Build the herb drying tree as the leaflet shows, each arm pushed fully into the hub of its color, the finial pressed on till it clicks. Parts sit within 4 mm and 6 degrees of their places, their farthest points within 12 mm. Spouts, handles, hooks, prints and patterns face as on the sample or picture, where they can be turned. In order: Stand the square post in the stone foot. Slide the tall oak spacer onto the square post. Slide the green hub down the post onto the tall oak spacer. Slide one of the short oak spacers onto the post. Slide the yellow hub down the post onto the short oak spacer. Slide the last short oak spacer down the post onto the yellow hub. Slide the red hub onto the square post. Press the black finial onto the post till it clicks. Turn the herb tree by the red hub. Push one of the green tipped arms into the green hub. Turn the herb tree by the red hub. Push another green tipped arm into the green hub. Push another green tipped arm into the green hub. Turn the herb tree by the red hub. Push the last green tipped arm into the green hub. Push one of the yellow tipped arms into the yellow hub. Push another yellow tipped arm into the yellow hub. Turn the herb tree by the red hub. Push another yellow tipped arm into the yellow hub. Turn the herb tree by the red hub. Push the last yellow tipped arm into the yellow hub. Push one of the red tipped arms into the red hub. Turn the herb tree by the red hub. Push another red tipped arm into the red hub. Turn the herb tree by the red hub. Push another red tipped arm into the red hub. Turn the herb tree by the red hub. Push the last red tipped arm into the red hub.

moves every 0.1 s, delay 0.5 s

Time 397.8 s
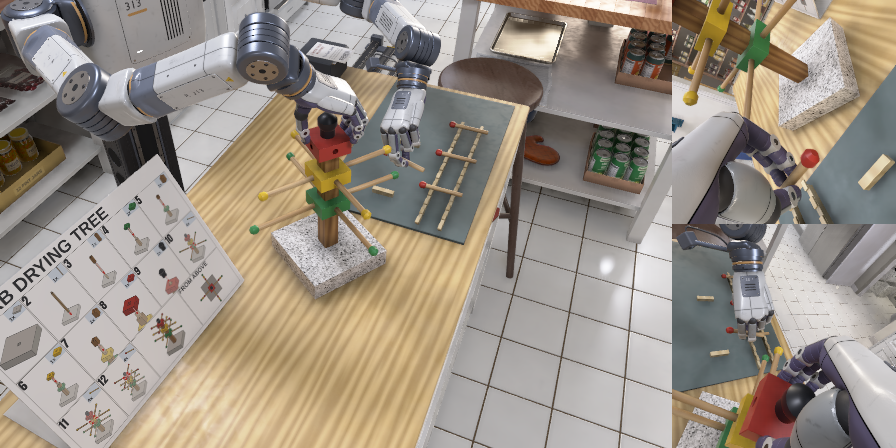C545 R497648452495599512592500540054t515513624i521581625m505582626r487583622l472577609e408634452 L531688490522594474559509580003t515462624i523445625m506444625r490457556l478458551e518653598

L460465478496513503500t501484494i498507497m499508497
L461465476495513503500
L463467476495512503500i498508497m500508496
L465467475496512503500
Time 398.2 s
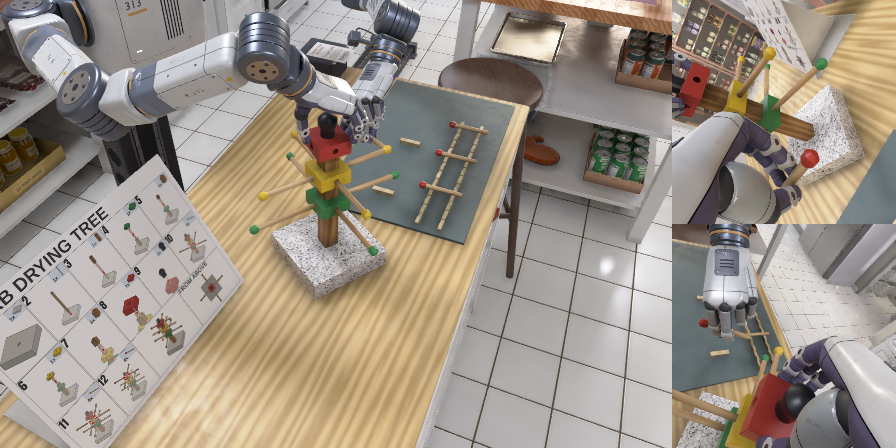C545 R497648452495599512592500540054t515513624i521581625m505582626r487583622l472577609e408634452 L514674489514593465571515569002t515462624i524445625m506444625r490457556l478458551e519649598

L472473478497510502500e494490471
L480479480497508502500e494490474
L490489486
L497495491499502501500
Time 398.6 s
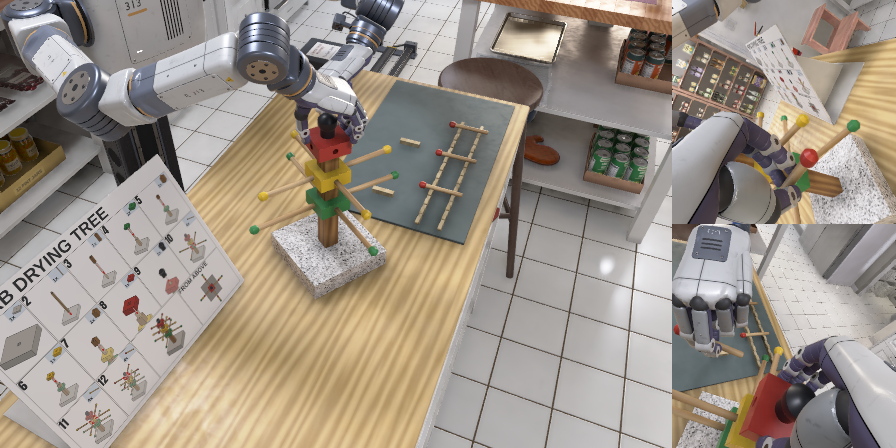C545 R497648452495599512592500540054t515513624i521581625m505582626r487583622l472577609e408634452 L498660480504591458581522554003t515462624i524445625m506444625r490457556l478458551e518647587

L501499495
L501500498
hold
hold
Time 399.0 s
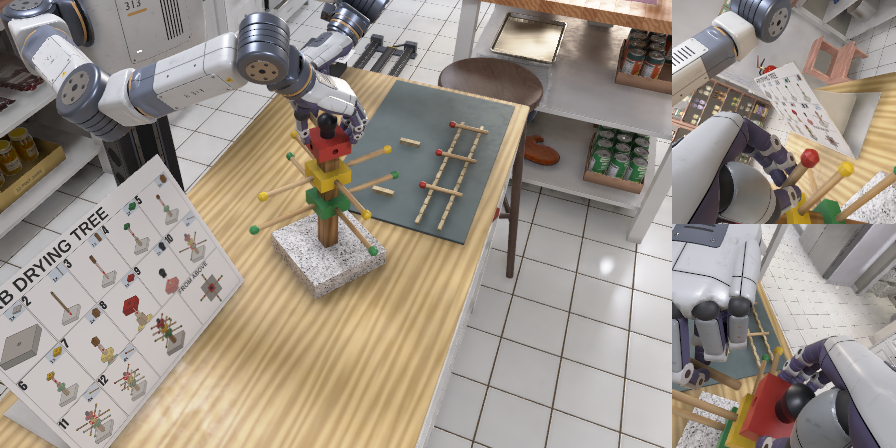C545 R497648451495599512592500540054t515513624i521581625m505582626r487583622l472577609e408634452 L489651472496589455586526544003t515463624i524445625m506444625r490457556l478458551e515643576

L501501499499500499500
L501501497497500498500
L501501496496500498500
L501501496496500498500
L502501496
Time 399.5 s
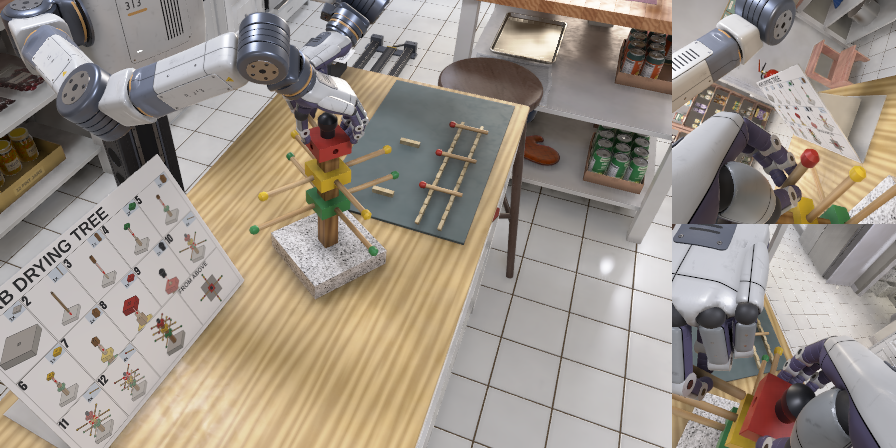C545 R497648452495599512592500540054t515513624i521581625m505582626r487583622l472577609e408634452 L488650471496589455586526543003t515463624i524445625m506444625r490457556l478458551e515643575

L503501495
L503501494
L503501494
L503500494
